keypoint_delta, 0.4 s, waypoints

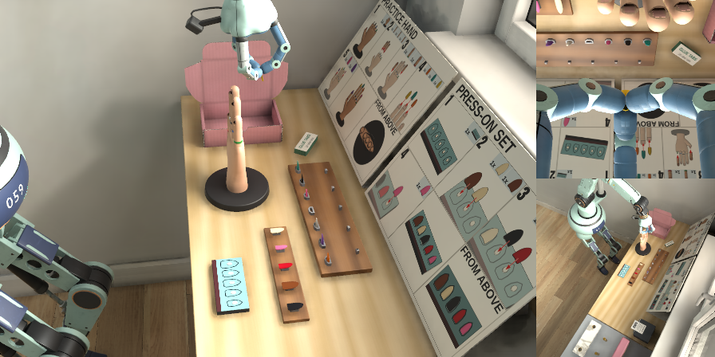R -5 468 884, 20 98 3, 35 -10 93, 2, tips 0 -9 133, 8 4 133, -8 4 133. Camera 747, 1 62 78, 100 -2 0

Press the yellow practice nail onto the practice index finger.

R447507535499499505496500496t500501499i498499498m502499498
